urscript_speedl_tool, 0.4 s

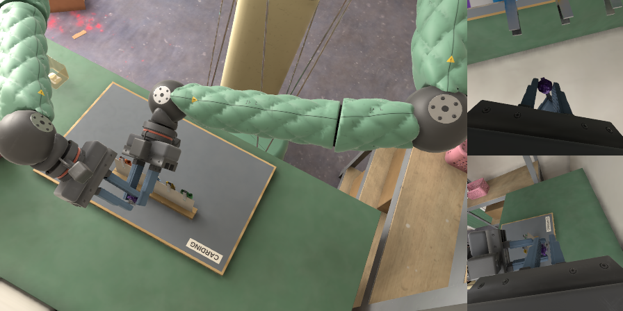R -89 694 256, 74 64 -21, -36 11 -93, 18. L -81 730 274, -26 41 -88, 77 -46 -44, 28. Camera 1749, 14 87 46, 99 -16 0

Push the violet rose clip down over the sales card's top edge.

speedl(in_tool([-0.001, 0.001, 0.002, 0.00, 0.01, 0.01]), a=5) # right
rq_move(255) # right
speedl(in_tool([0.000, 0.000, 0.000, 0.00, 0.00, 0.00]), a=5) # left
rq_move(204) # left
